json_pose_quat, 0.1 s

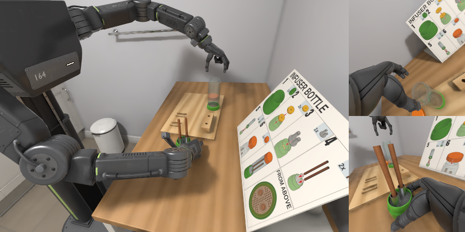R 517 41 18, -46 61 -65, 80 60 0, 81, tips 13 -8 104, 20 86 105, 5 86 105, -8 34 55, -18 33 50. L 613 354 213, 0 0 -100, -100 4 0, 66, tips 12 0 105, 20 -78 106, 5 -78 106, -8 -33 55, -18 -33 50. Base. Camera 621 -419 471, -24 80 -55, 97 23 -8
{"right": {"position": [0.517, 0.041, 0.018], "rotation": [0.376, -0.406, -0.812, -0.186], "gripper": 0.081, "thumb": [0.013, -0.008, 0.104], "index": [0.020, 0.086, 0.105], "middle": [0.005, 0.086, 0.105], "ring": [-0.008, 0.034, 0.055], "little": [-0.018, 0.033, 0.050]}, "left": {"position": [0.613, 0.354, 0.213], "rotation": [0.001, 0.694, -0.720, 0.000], "gripper": 0.066, "thumb": [0.012, 0.000, 0.105], "index": [0.020, -0.078, 0.106], "middle": [0.005, -0.078, 0.106], "ring": [-0.008, -0.033, 0.055], "little": [-0.018, -0.033, 0.050]}, "base": [0.000, 0.000, 0.000]}

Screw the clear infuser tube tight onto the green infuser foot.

{"right": {"ring": [-0.009, 0.034, 0.056]}, "left": {"position": [0.613, 0.355, 0.212], "rotation": [0.000, 0.696, -0.718, 0.000], "ring": [-0.008, -0.033, 0.056], "little": [-0.017, -0.033, 0.049]}}
